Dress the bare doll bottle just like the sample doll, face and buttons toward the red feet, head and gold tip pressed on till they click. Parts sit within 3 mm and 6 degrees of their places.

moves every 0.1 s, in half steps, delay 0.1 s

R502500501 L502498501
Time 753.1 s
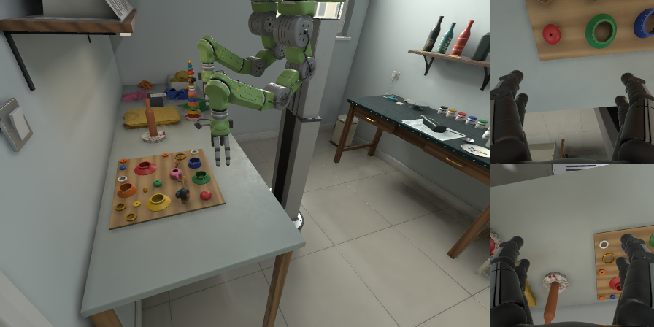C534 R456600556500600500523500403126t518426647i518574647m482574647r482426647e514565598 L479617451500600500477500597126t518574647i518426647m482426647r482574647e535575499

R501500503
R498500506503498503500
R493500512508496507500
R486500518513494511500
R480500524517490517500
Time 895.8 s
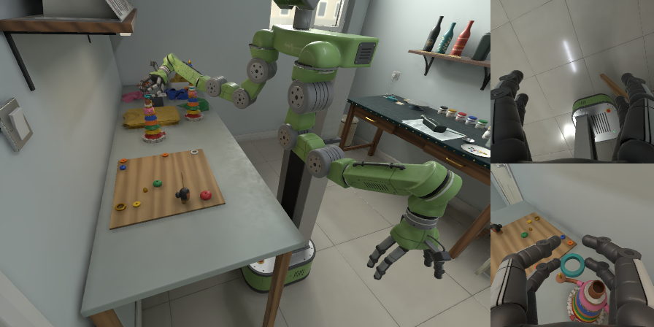C534 R377592550465542417408501539027t518478646i518521646m482525647r482475646e464585569 L606633341509598483400509502126t518574647i518426647m482426647r482574647e569601415

R482510541502504501500
R492506519
hold
hold
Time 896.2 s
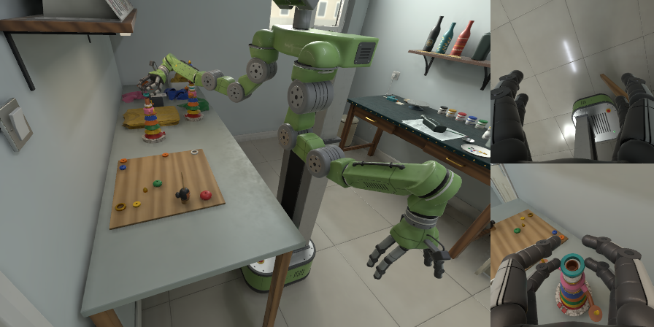C534 R371594562463542417409500541027t518478646i518521646m482525647r482475646e460580575 L606633341509598483400509502126t518574647i518426647m482426647r482574647e569601415

hold
hold
hold
hold
R501498498
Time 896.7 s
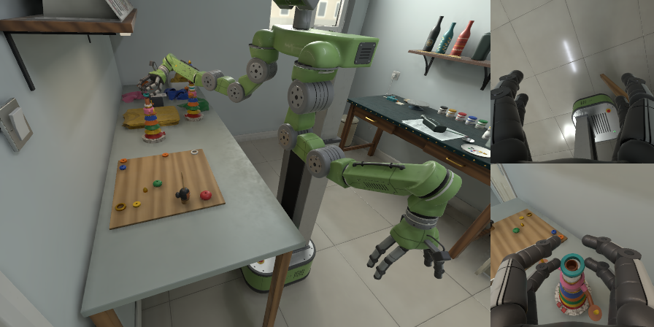C534 R371595562462543418409500542027t518478646i518521646m482525647r482475646e460580575 L606633341509598483400509502126t518574647i518426647m482426647r482574647e569601415

hold
hold
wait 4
R501504494
R500510488
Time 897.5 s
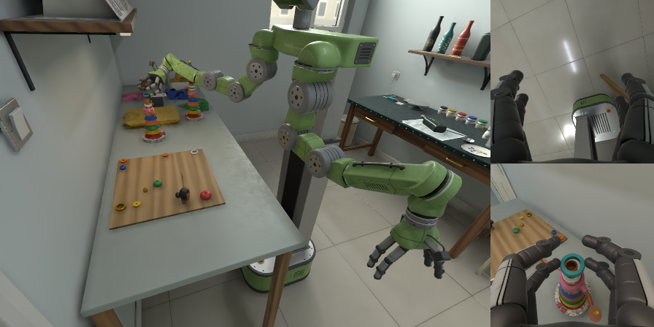C534 R371595562462543418409500542027t518478646i518521646m482525647r482475646e460580574 L606633341509598483400509502126t518574647i518426647m482426647r482574647e569601415

R500512488
R501510494
R503510499
R503512499
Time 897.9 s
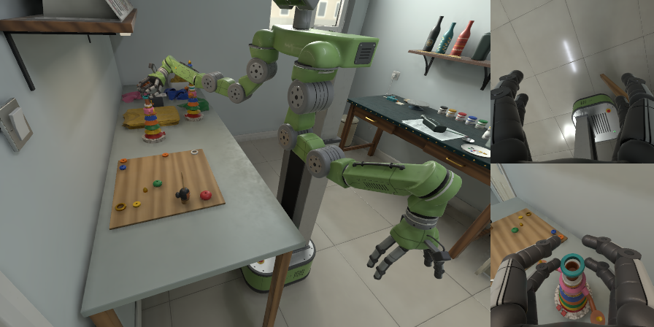C534 R370597560462543418409500542027t518478646i518521646m482525647r482475646e460582573 L606633341509598483400509502126t518574647i518426647m482426647r482574647e569601415

R502514501
R503516499
R503518499
R503522499
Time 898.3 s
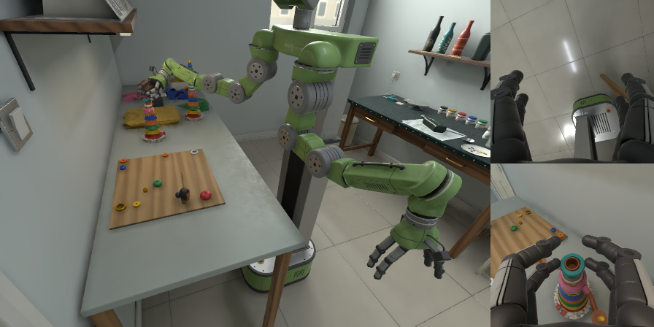C534 R370601560462543418409500541027t518478646i518521646m482525647r482475646e460584573 L606633341509598483400509502126t518574647i518426647m482426647r482574647e569601415

R502520501t500498500i500503500m500498499r500502499
R502516501t500493501i500508501m500504500r500496500
R502508501t500490501i500511501m500507500r500493500
Rt500491500i500510500m500508500r500493500
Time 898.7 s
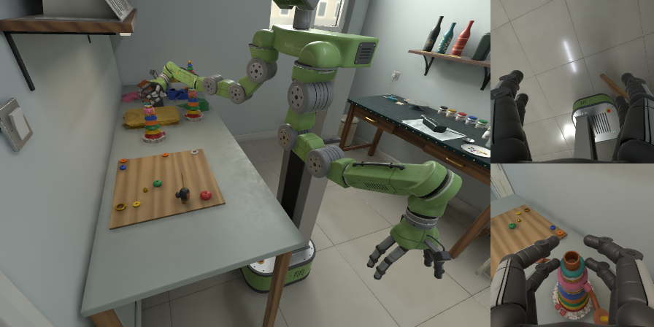C534 R370605560462543418409500542035t518474646i518525646m482527646r482473646e460586573 L606633341509598483400509502126t518574647i518426647m482426647r482574647e569601415

Rt500495500i500506500m500505500
hold
hold
hold
R507486508e501500503
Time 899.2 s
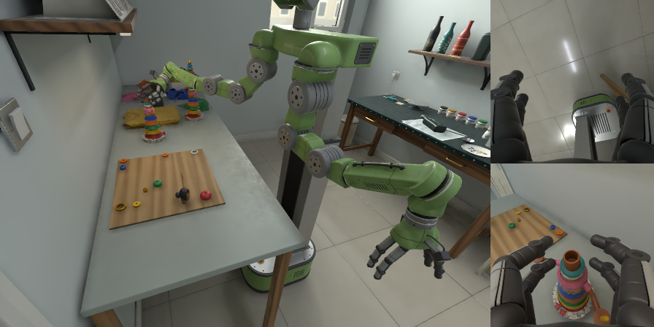C534 R370605560462543418409500542049t518467647i518532646m482533646r482467646e460586573 L606633341509598483400509502126t518574647i518426647m482426647r482574647e569601415

R511470517e502492508
R522456521
R537452520497500501500t500502500i500499500m500498500r500502500
R561464501t500504499i500495499m500495499r500505499
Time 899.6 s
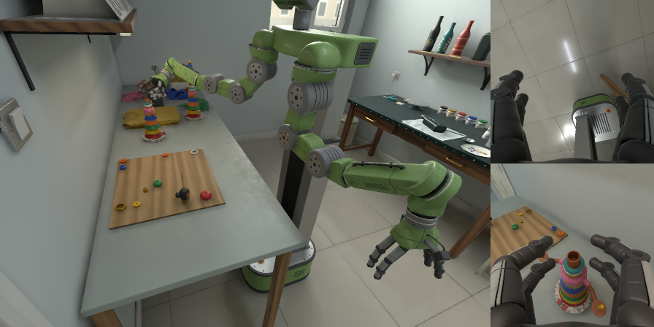C534 R373599564462543418409500542050t518467647i518532646m482533646r482467646e461584574 L606633341509598483400509502126t518574647i518426647m482426647r482574647e569601415

R579478477497498501500t500502500i500499500m500498500r500502500
R586502456497494501500t500503500i500495500m500496500r500504500
R583524440498490499500t500499501i500501501m500501501r500499501
R573546433498486499500t500499500
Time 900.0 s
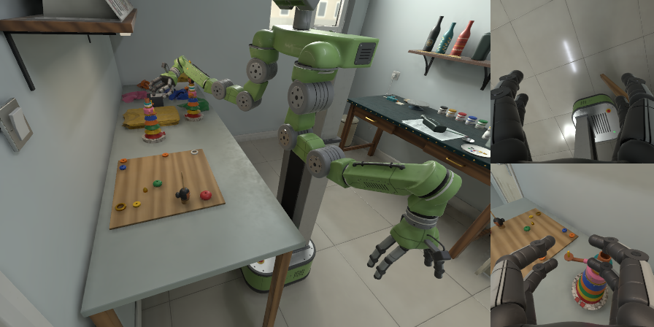C534 R389596558462541417409499541043t518471646i518529646m482529646r482471646e472590570 L606633341509598483400509501126t518574647i518426647m482426647r482574647e569601415

R563556430498484499500
R561562431499484497500
R563564432501484498500
R565566435500486500500e550546459 Le500498500
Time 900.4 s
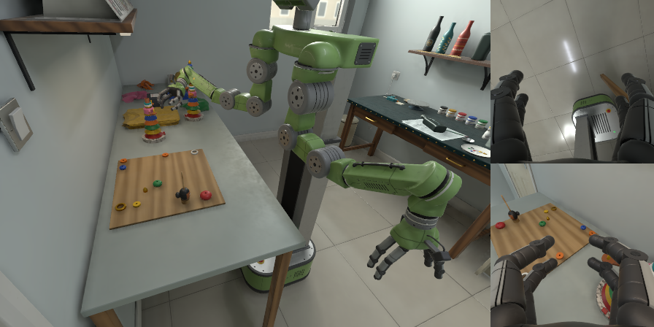C534 R403608544470542414405500533046t518469646i518530647m482530647r482469647e484600560 L606633341509598483400509501126t518574647i518426647m482426647r482574647e569601415

R567568441498486499500e553546461 Le500496500
R569570444499488497500
R569570449501488498500
R572572453500490500500
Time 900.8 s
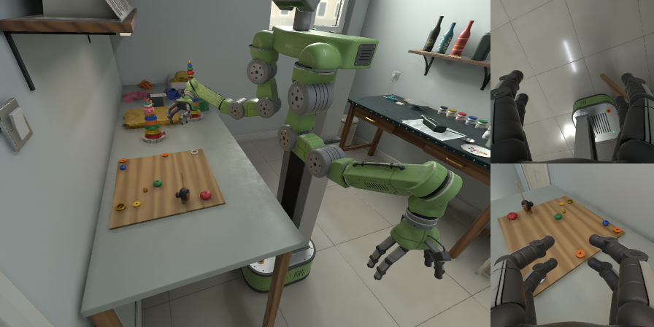C534 R417622531477542412403500525046t518469646i518531647m482530647r482469647e496609551 L606633341509598483400509502126t518574647i518426647m482426647r482574647e569600415

R571574454498490499500
R569570458498490499500
R561564463498492499500
R548548471498494499500
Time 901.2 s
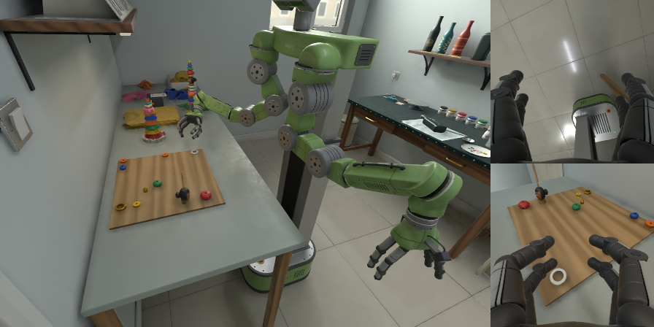C534 R432637522482542411402500519046t518469646i518531647m482530647r482469647e509616543 L606633341509598483400509502126t518574647i518426647m482426647r482574647e569600415

R533532482
R515516493500496500500
hold
hold
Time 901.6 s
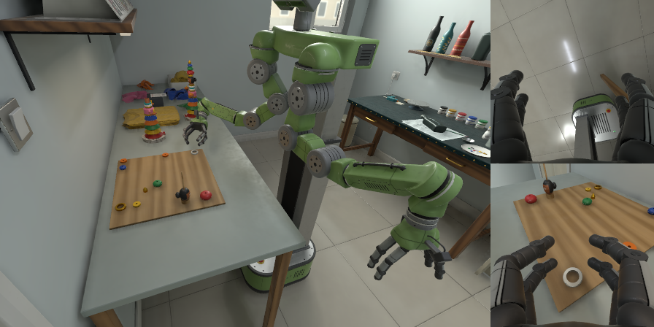C534 R437642518484542410401500517046t518469646i518531647m482530647r482469647e516618540 L606633341509598483400509502126t518574647i518426647m482426647r482574647e569600415

R500500500
R502502501
R502512501
R501522503501500498500
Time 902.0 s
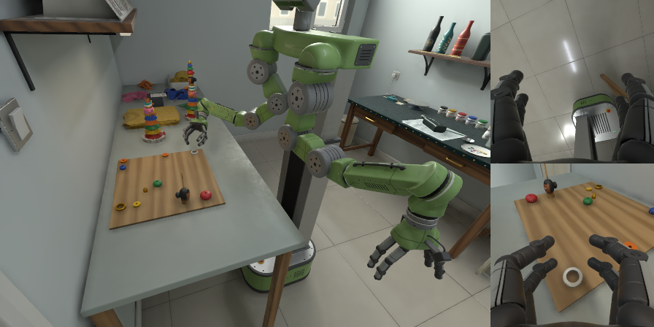C534 R438643518485542410401500516046t518469646i518531647m482530647r482469647e516618540 L606633341509598483400509502126t518574647i518426647m482426647r482574647e569600415

R503536504
R503544504
R501540503
R501528503t500502500i500497500m500497500r500503500
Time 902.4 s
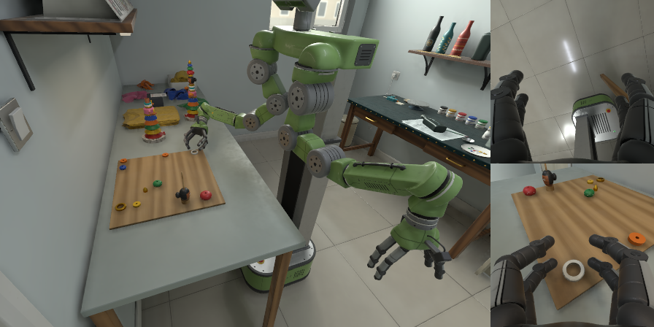C534 R438651518486542410401501516046t518469646i518531647m482530647r482469647e515620540 L606633341509598483400509502126t518574647i518426647m482426647r482574647e569600415

R502520501t500508500i500491500m500494500r500509500
R500516500t500511500i500495500r500507500
R500510500t500505500i500494500m500494500r500505500
Rt500504500i500495500m500499500r500501500
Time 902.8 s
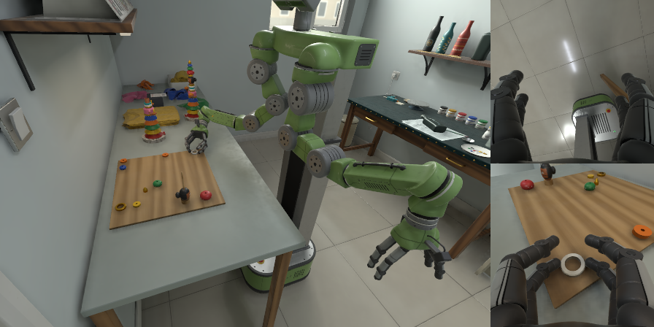C534 R438655518485542410401501516031t518477647i518525647m482526647r482475647e515622540 L606633341509598483400509502126t518574647i518426647m482426647r482574647e569600415

Rt500501499i500494498m500494498r500507498
hold
hold
R501502503i500499500
R501498503m500494499
